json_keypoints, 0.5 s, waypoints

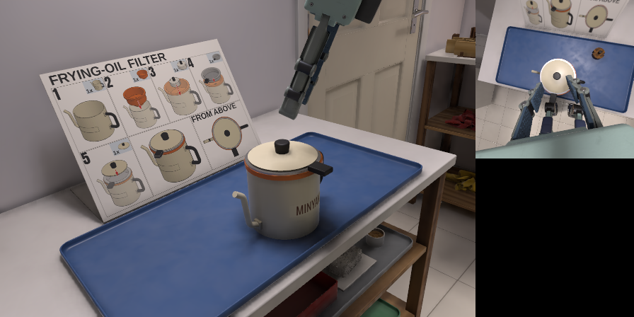R 405 40 1055, 36 11 -93, 29 -96 0, 57. Camera 117 508 1221, 60 -67 -43, -77 -64 -8
{"arm": {"points": [361.8, 27.1, 1166.0, 393.9, 76.9, 1054.8, 416.4, 3.1, 1055.0]}}

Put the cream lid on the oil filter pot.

{"arm": {"points": [357.6, 26.1, 1175.3, 385.6, 86.8, 1063.9, 414.7, -8.7, 1063.8]}}
